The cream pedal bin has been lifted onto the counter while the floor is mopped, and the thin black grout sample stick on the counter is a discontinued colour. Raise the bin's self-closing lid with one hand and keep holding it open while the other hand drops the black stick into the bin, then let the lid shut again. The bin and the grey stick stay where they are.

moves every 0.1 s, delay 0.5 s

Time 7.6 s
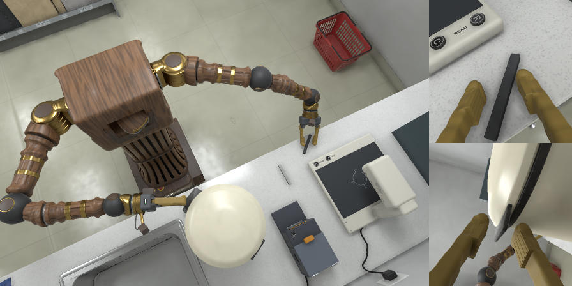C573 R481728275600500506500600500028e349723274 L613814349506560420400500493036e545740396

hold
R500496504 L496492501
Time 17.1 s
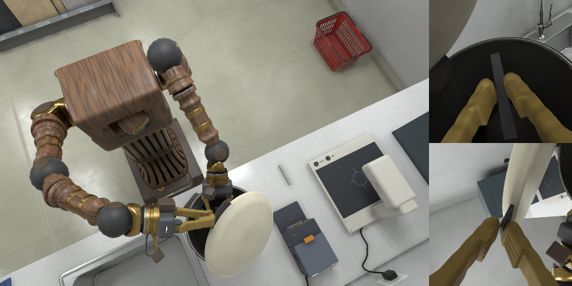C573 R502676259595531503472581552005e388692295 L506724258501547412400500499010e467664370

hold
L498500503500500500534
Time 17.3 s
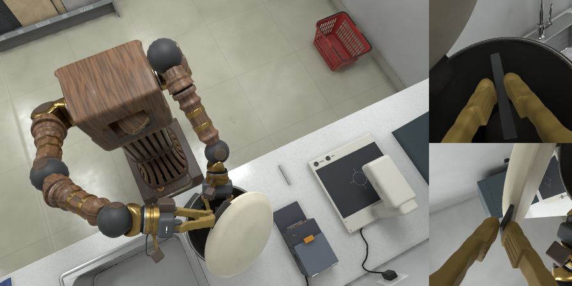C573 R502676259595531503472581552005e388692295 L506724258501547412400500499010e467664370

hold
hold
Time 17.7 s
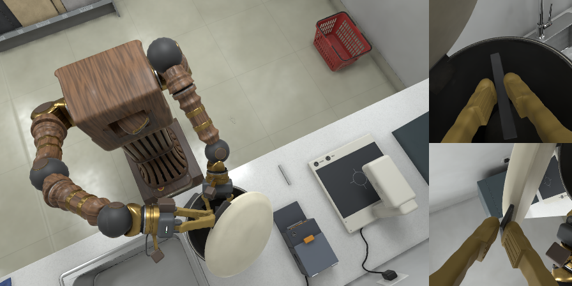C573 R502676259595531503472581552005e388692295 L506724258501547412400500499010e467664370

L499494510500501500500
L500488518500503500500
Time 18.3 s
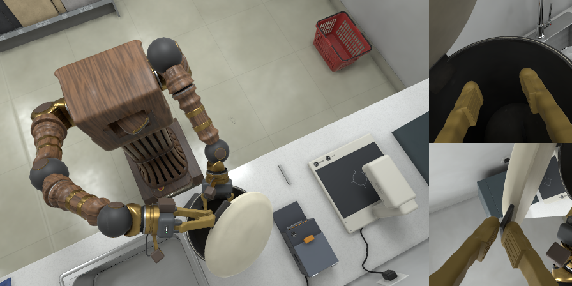C573 R502676259595531503472581552005e388692295 L506724259501547412400500499045e467664370

R479521518493496495500 L505491563505509499500e478502492
R473530522490495495500 L504493563505509499500e469508477
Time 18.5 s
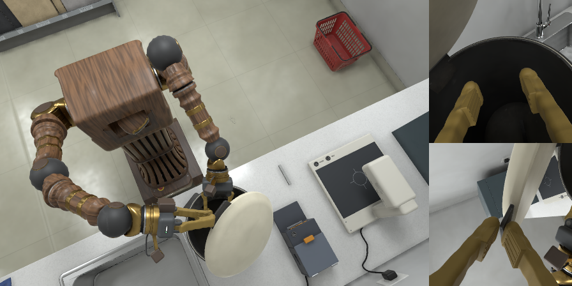C573 R502676259595531503472581552005e388692295 L506723260500547412400500500045e467663372

R470538524488494494500 L504485564502509499500e470509476
R469545524486495494500 L503481566501509498500e481508481
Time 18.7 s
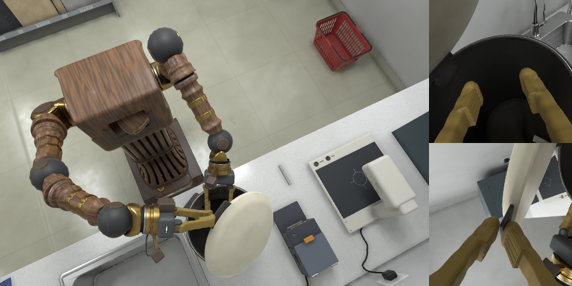C573 R502676259595531503472581552005e388692295 L506720265498548412400500502045e468661378

R471550523485495493500 L503482564500509498500e493505487
R474553521484496492500 L503484559501509498500e502503491
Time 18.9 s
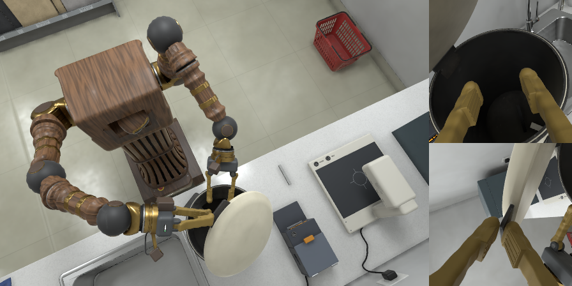C573 R501677260595531502472582551005e384693292 L508717274494549413400500507045e466659384

R477556519484496491500 L502486549500507498500e508501492
R481557517484497490500 L502488538500505498500e510501493
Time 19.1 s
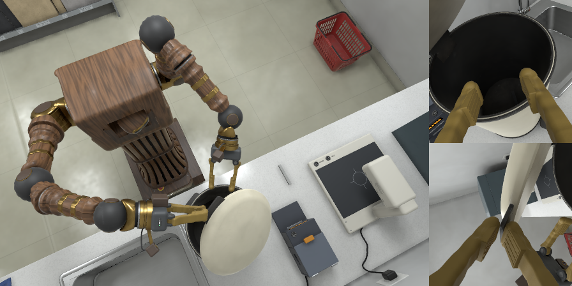C573 R497682263596527504474585545005e375695287 L509719286488554417401499513045e460660382

R486556515484498489500 L500490524499503499500e511501492
R490553513485498489500 L499492513499502499500
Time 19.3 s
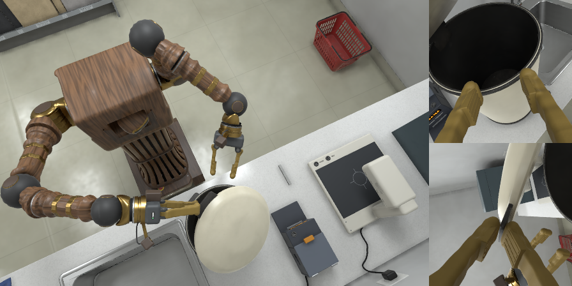C573 R492689267597524505476590537004e366698283 L510718297484556418402499518045e454661381

R494543512487499491500
R497533510491500492500 L499493503
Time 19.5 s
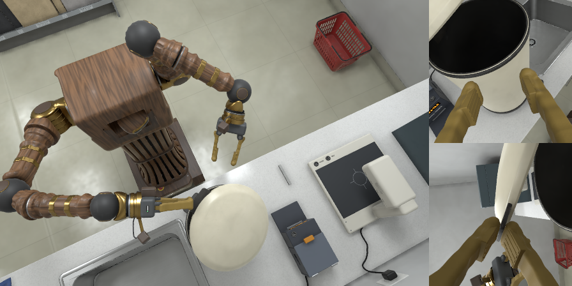C573 R487698271598520506479594528004e358701281 L511717307480557420403499523045e453661380

R499522509493500494500
R500515509496500496500
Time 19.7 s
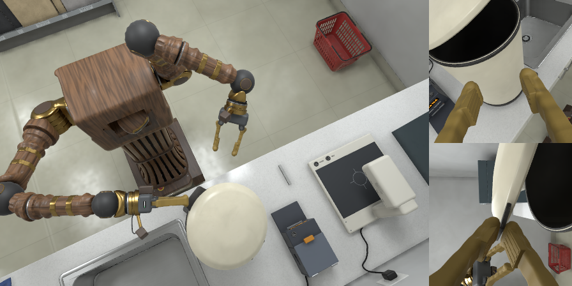C573 R484708274599514507485597519004e352705279 L512717313478558421404499526045e452661381

R500508508497500498500
R500503508
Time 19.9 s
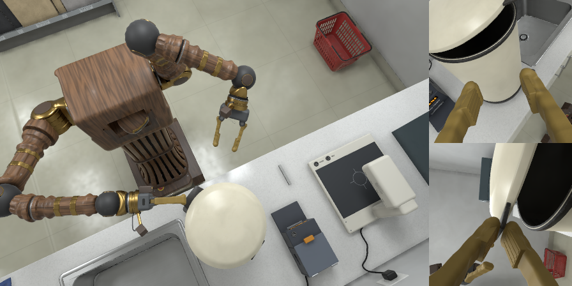C573 R482717275599508507491599510004e350708278 L512716316477558422404499528045e452661381

hold
hold
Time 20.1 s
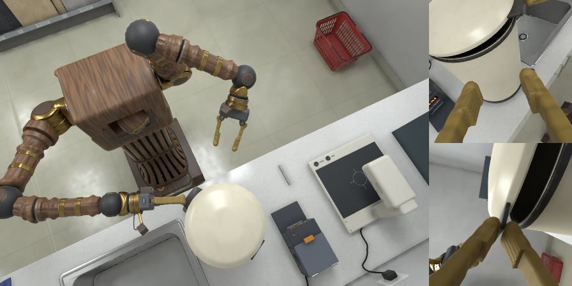C573 R481724276600503507496600504004e349710277 L512716316476558422404499528045e452661381

hold
hold
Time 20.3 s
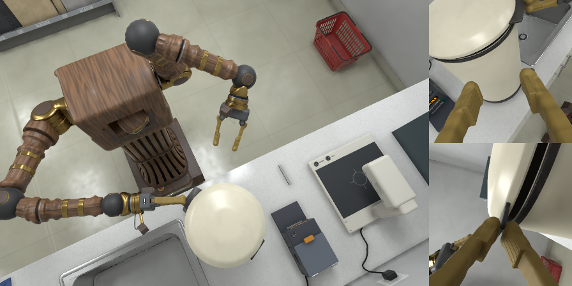C573 R481727276600501507499600501004e349713277 L512716316476558422404499528045e453661381

hold
L499492503
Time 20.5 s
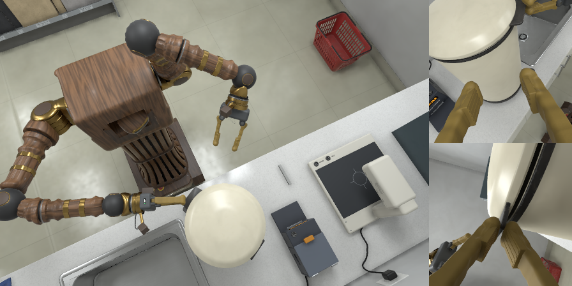C573 R481728276600500507500600500004e349714276 L512716316476558422404499528045e453661381

L498491503
L498489503
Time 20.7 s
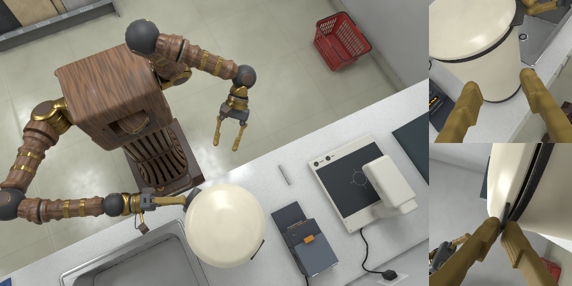C573 R481728276600500507500600500004e349714276 L512716316476558422404499528045e453661381

hold
hold
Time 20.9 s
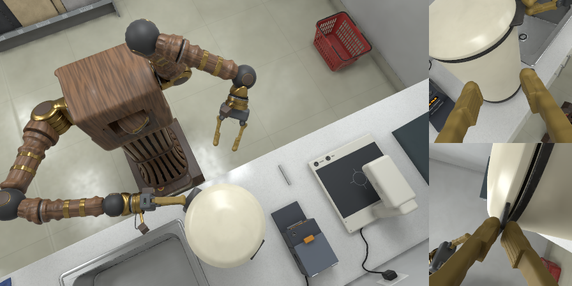C573 R481728276600500507500600500004e349714276 L512716316476558422404499528045e453661381

hold
R500499508500500500538
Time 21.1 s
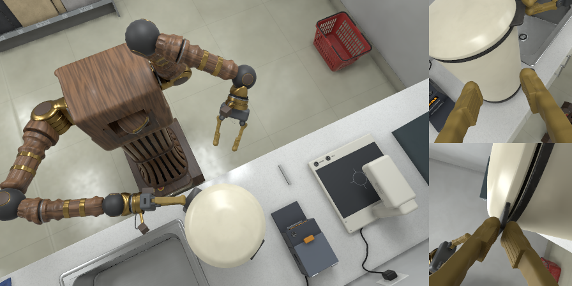C573 R481728276600500507500600500004e349714276 L512716316476558422404499528045e453661381

hold
hold
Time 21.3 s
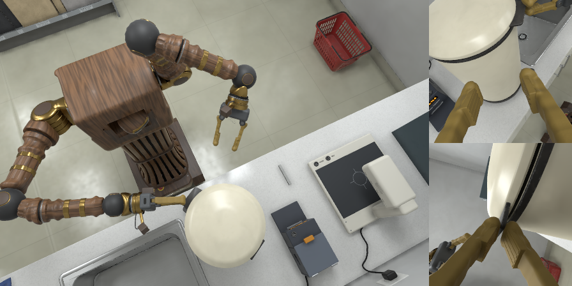C573 R481728276600500507500600500004e349714276 L512716316476558422404499528045e452661381

hold
hold
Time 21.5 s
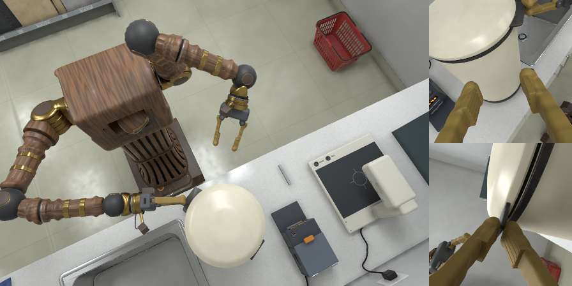C573 R481728276600500507500600500004e349714276 L512715316476558422404498528045e452661381

R494499510
R484498509
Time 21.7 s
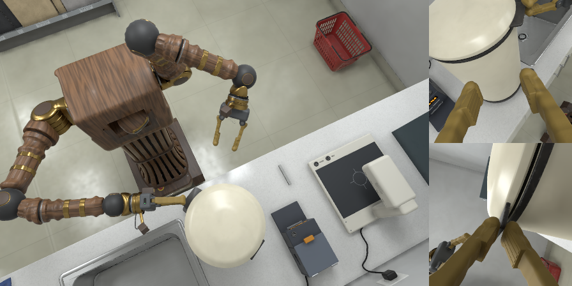C573 R481728276600500506500600500009e349714276 L512715316476558422404498528045e452661381

R470497509
R458495509
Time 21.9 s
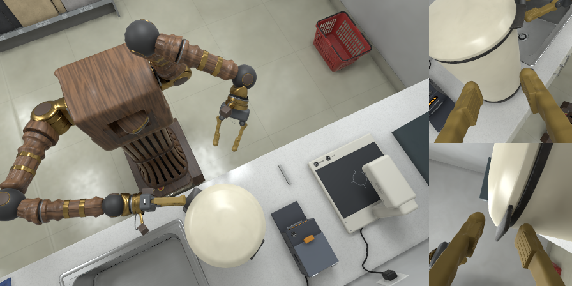C573 R481728275600500506500600501044e349713276 L512715316476558422404498528045e452661381

R450493509
R445490508e454565501
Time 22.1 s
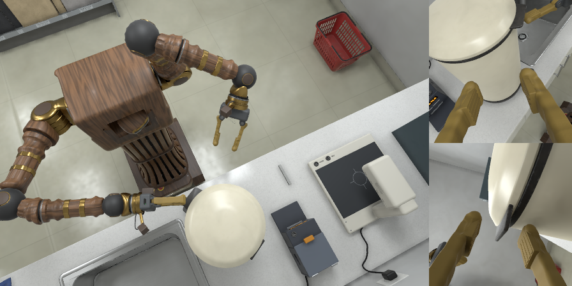C573 R481728275600500506500600500044e349713276 L512715316476558422404498528045e452661381

R446488507
R449487507
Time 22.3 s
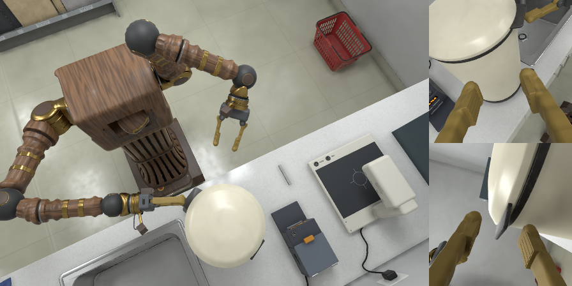C573 R479728275600500506500600500044e347714277 L512715316476558422404498528045e452661381

R459487507
R470489507
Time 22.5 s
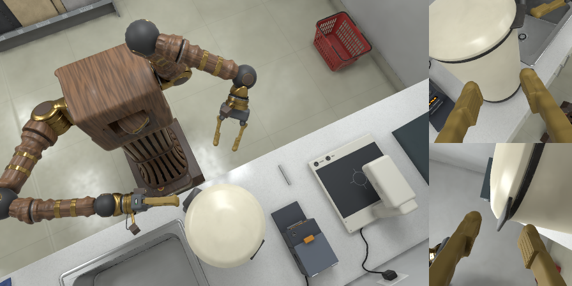C573 R474728275600500506500600501044e340715277 L512715316476558422404498528045e452661381

R483492506
hold
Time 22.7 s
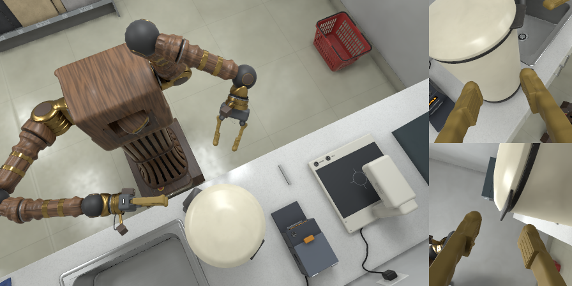C573 R465727275600500506500600501044e331722278 L512715316476558422404498528045e452661381

hold
hold
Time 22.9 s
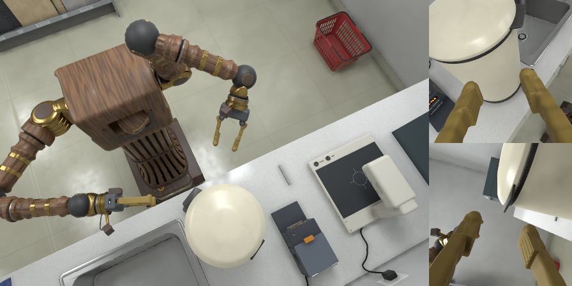C573 R453724275600500506500600501044e322731281 L512715316476558422404498528045e452661381

hold
hold
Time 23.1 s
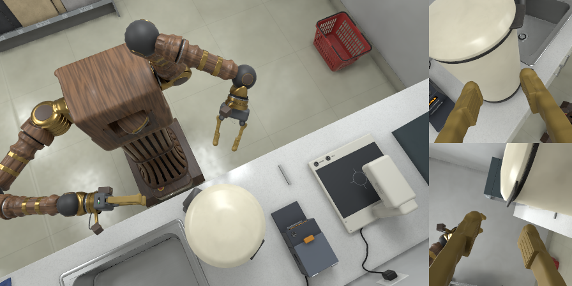C573 R447723276600500506500600500044e317735283 L512715316476558422404498528045e452661381

hold
hold
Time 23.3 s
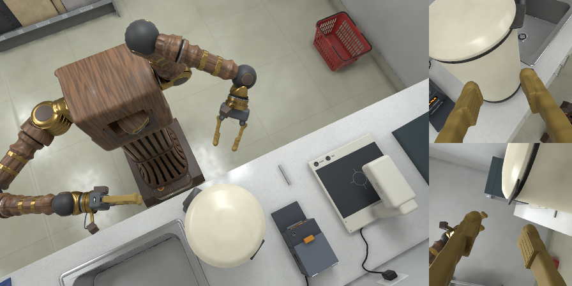C573 R445722276600500507500600500044e315736284 L512715316476558422404498528045e452661381

hold
hold
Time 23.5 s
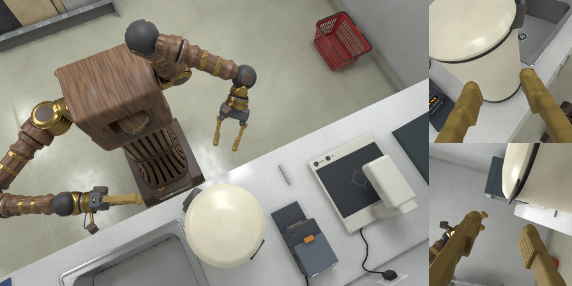C573 R445722276600500507500600500044e315736284 L512715316476558422404498528045e452661381

hold
hold
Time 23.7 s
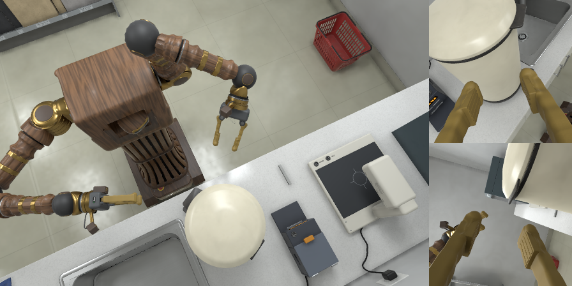C573 R445722276600500507500600500044e315736284 L512715316476558422404498528045e452661381

hold
hold
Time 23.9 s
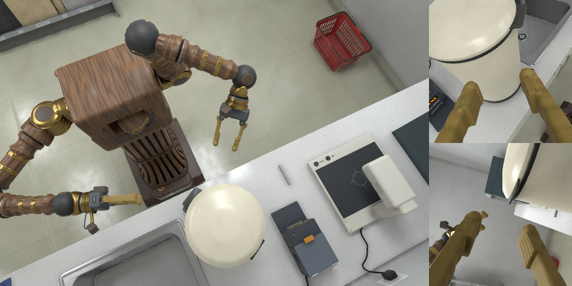C573 R445722276600500507500600500044e315736284 L512715316476558422404498528045e452661381

hold
hold
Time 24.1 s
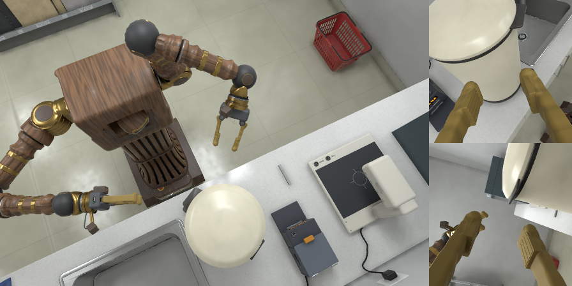C573 R445722276600500507500600500044e315736284 L512715316476558422404498528045e452661381

hold
hold
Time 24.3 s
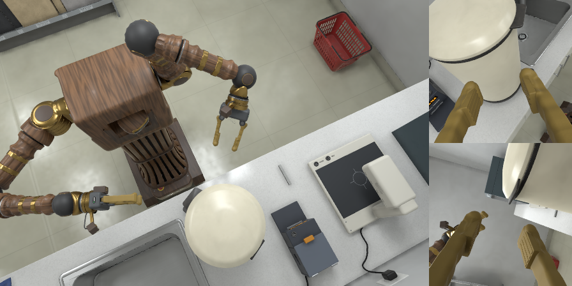C573 R445722276600500507500600500044e315736284 L512715316476558422404498528045e452661381

done
